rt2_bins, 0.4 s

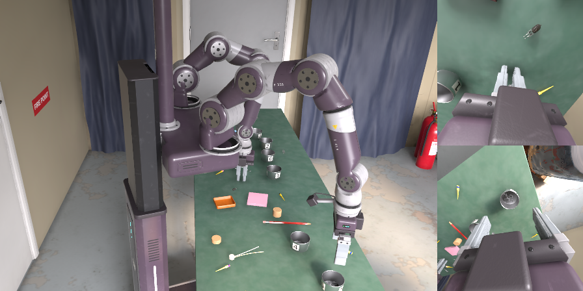R 289 -514 154, 1 -1 -100, -54 -84 0, 94. L 288 131 14, 0 1 -100, -89 46 1, 15. Base. Camera -340 -1193 882, 33 83 -44, 93 -36 2

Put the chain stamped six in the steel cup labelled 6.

0 128 128 128 128 128 128 0 122 118 127 127 129 128 215 128 128 128
